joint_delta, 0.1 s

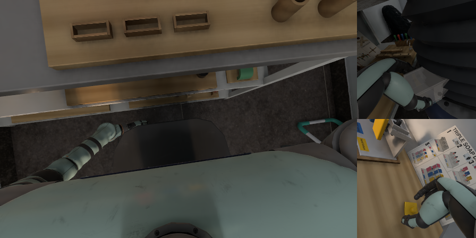R joints 77 105 -22 115 134 -86 37, 519 -298 958, 0 0 -100, 87 50 0, 25, tips 13 13 105, 13 66 105, 5 36 62. L joints 11 31 -45 67 115 -36 -71, 202 148 275, -39 -30 -87, -61 79 0, 46, tips 13 -11 105, 20 -69 105, 6 -70 105. Torso joints 59. Base. Head -8 66. Camera 245 -9 1092, -1 -6 -100, -13 -99 6

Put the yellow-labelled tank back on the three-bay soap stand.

Rt500500500m500500500 L499504499507498501505485t502472494i499515498m500514497
